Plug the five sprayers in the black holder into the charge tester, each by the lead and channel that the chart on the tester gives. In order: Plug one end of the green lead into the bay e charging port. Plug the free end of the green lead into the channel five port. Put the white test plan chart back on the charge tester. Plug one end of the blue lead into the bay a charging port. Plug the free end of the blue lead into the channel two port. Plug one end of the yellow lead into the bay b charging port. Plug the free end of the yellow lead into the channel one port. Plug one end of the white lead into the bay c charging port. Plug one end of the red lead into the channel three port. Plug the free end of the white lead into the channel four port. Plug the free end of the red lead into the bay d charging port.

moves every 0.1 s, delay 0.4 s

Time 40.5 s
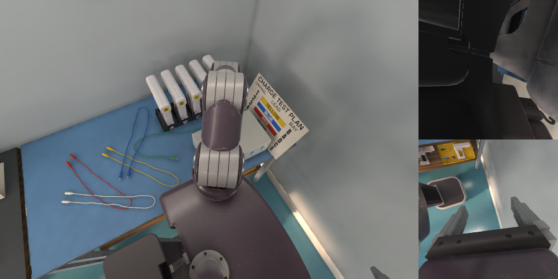C563 R597622239515590541589470534094e535528203 L518720418510589544584469544010e509609358 E563563

hold
hold
L500499497500500500514
L500499497500500500506
hold
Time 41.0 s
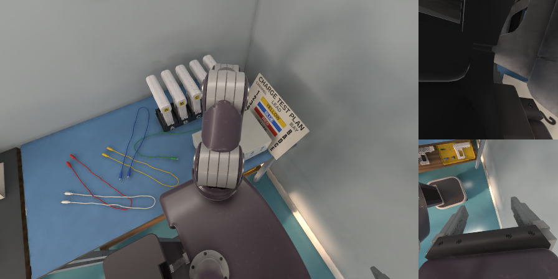C563 R597622239515590540589470534094e535528202 L519720417510589545584469544010e510610355 E563563

hold
hold
hold
hold
L499492496498500500500
L498485492497501499500
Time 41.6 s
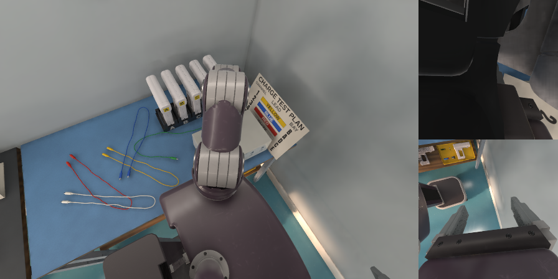C563 R597622239515590540589470534094e535528203 L519720417510589544584469544016e510610354 E563563

L497481490496501501500
L496481489495501504500
L494481489494501509500
L492483490494500513500
L492484491495500515500
L493485491495500514500
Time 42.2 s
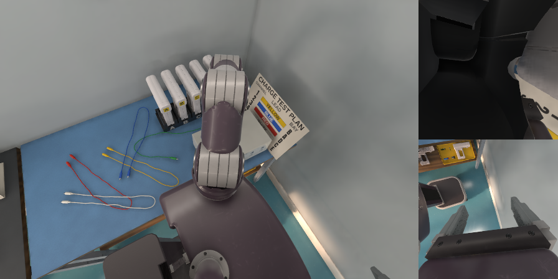C563 R598622239515590540589470534094e536528203 L517714414509591540585473545016e510600357 E563563

L494488492496500511500
L495491495497500508500
hold
hold
hold
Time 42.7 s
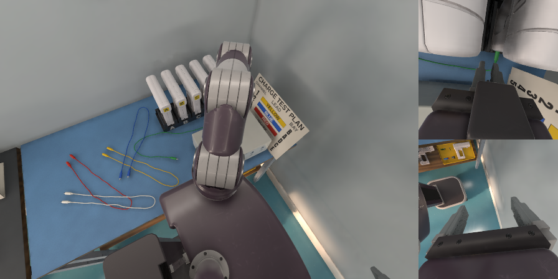C563 R597622239515590540589470534094e535528203 L514706410488594532589496546016e515592356 E563563

hold
B497500500
B488500500
L499498498 B475500500
B462500501
B451500501
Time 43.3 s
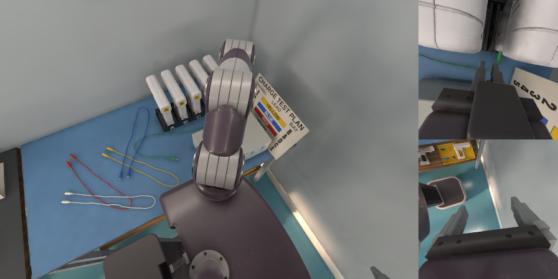C563 R597622239515590540589470534094e535528202 L513705409485594530589500546016e516591356 E563563

B442500501
B437501501
B435501501
B436500501
B440500501
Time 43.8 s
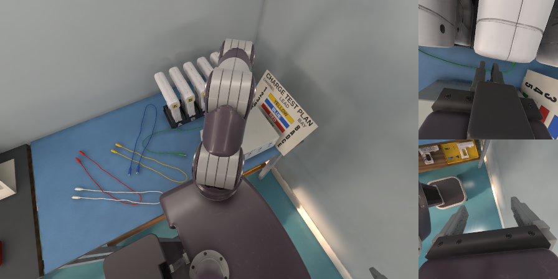C563 R596622238515590540589470534094e531528201 L512705409485594530589500546016e512591354 E563563

B448500501
B457500500
B468500500
B482500500
hold
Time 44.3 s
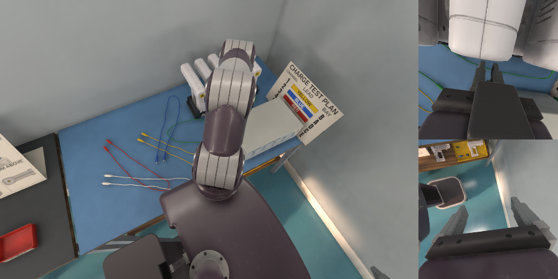C563 R598622239515590541589470534094e534528202 L514705410485594530589500546016e515591355 E563563

hold
hold
hold
hold
hold
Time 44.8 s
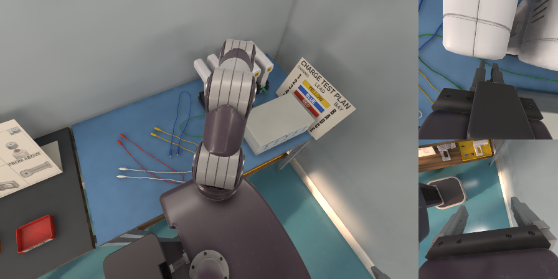C563 R598622239515590541589470534094e537528203 L514705410485594530589500546016e518591357 E563563

hold
hold
hold
hold
L491499493
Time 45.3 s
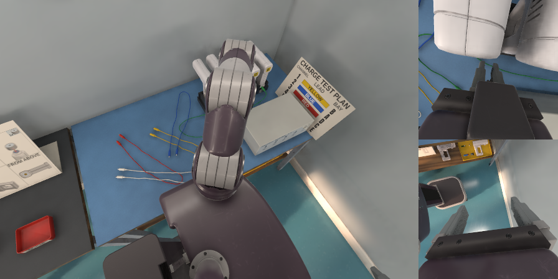C563 R598622239515590540589470534094e536528203 L513705409485594530589500546016e516591356 E563563

L483499487501502500504
L483500484502508499500
L488502483502514499500
L494503485502518499500
L498503487502519498500
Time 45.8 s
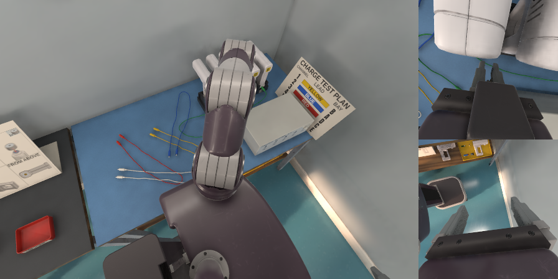C563 R597622239515590540589470534094e535528202 L510705408485594530589500546016e513591354 E563563

L500503489502519498500
L500503490502519498500
L500503490503519498500
L500502490503519497500
L501502490503519497500
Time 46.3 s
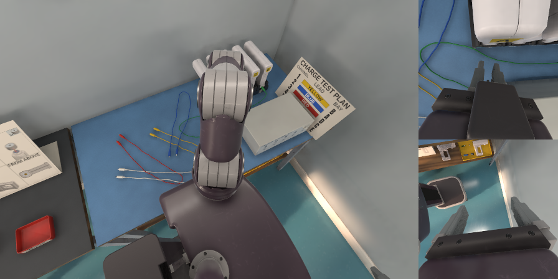C563 R597622239515590540589470534094e536528203 L506707401496593537598496519020e506593345 E563563

L501502490503520498500
L500502490503520498500e488503499
L500501491502519498500e488500505
Re501499500 L500502490502519498500e488499508
L501502489503519498504e487502506
